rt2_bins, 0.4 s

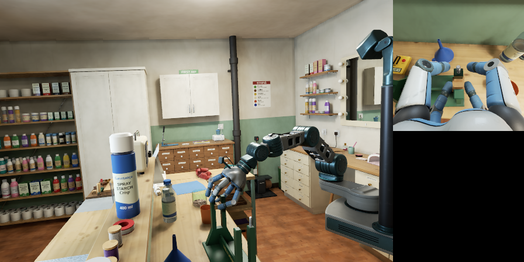R 371 624 192, 29 67 -69, 46 -72 -52, 50, tips 0 -38 158, 38 0 157, 0 31 159, -31 0 159. Base. Camera -304 1181 564, 81 -58 -10, -59 -81 -6

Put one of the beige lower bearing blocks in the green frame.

0 128 127 95 142 121 128 199 128 128 128 128 128 128 128 128 128 128 128 128 128 128 128
